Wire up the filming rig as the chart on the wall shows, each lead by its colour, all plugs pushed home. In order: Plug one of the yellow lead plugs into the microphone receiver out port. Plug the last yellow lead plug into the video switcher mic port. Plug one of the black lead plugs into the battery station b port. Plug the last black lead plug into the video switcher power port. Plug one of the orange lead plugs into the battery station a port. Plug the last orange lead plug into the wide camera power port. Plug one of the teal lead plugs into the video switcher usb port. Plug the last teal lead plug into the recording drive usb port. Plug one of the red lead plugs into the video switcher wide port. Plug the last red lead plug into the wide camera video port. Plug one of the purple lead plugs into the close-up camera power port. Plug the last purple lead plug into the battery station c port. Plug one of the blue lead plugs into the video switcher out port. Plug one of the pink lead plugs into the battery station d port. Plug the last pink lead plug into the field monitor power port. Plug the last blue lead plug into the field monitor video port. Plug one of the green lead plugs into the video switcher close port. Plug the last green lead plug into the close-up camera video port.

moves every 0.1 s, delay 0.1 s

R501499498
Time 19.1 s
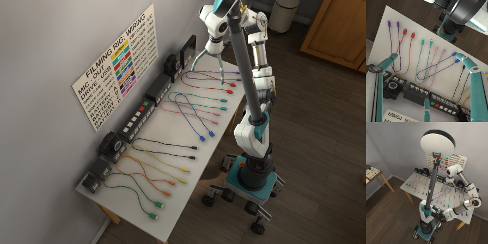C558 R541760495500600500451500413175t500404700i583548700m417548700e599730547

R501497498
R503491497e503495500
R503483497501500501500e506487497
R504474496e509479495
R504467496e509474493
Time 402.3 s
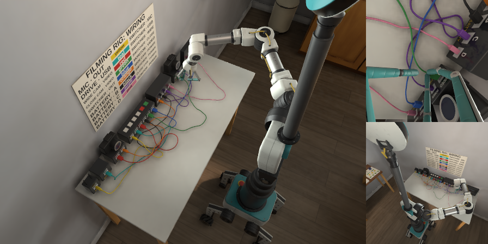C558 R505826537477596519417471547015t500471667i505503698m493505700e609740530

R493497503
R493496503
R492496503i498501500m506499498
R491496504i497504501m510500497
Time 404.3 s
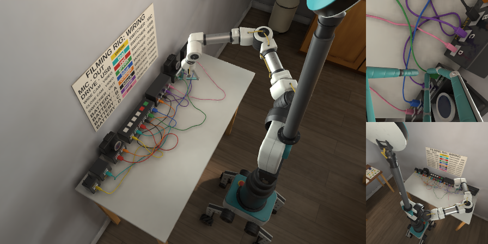C558 R503826538477596519417471548016t500471667i506503700m495504698e607739529

Ri494496496m504494499
Ri492493494m505490497
Ri490492494m507486496
Ri488493494m510488495
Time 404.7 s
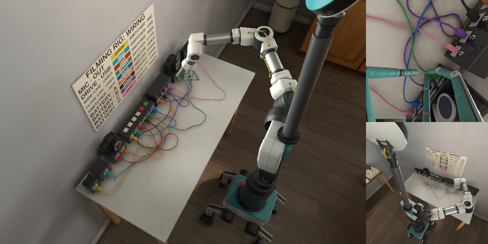C558 R503826538477595519417471547012t500471667i503499697m495500698e608739530

Ri493498498m508495497
Ri506507502m496505500
Ri508508503m495507501
Ri511510504m495506501
Ri508506502m497503501
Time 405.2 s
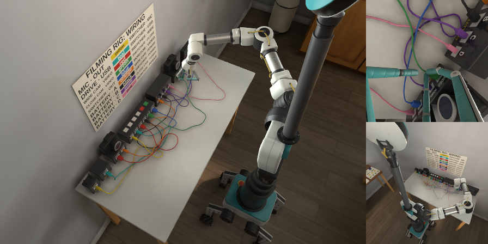C558 R503826538477595519417471547017t500471667i507504698m492503699e608739530

Ri502501500
Ri499499499m499501500
Ri497498499
Ri498499500
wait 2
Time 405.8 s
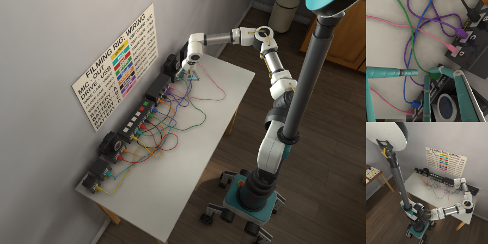C558 R503826538477595519417471547024t500471667i511507700m489506699e608739530

R501497498
R502494498
R505489497499500500500
R508483495499500501500
R512477489498500501500
R516471482497500501500
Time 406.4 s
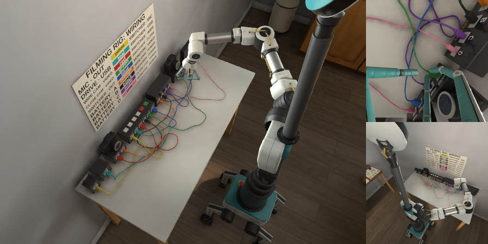C558 R504824537477596518417471548024t500471667i511507700m489506699e609739530

R518468471496499500500
R520466461496499499500
R521468450496499497500
R522469441497498496500e505485497
